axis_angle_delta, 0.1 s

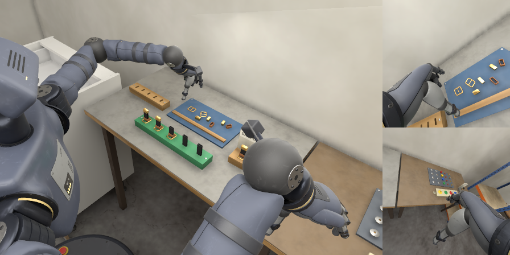R 579 -320 333, 0 0 -100, 100 0 0, 96, tips 15 -12 123, 21 106 124, 4 106 125, -13 107 122, -28 104 102. L 566 429 119, 0 1 -100, -78 -62 -1, 71, tips 15 12 123, 15 -105 124, 6 -44 75, -10 -40 69, -21 -39 61. Base. Camera 313 -547 802, 19 73 -66, 97 -22 3

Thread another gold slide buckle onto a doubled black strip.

right position: 0.0 0.0 0.0
left gripper: 7.0; thumb: 0.0 -0.2 0.1; index: 0.0 0.1 0.0; middle: 0.0 0.0 0.0; ring: 0.0 0.0 -0.3; little: 0.1 0.0 -0.1
base: 0.0 0.0 0.0
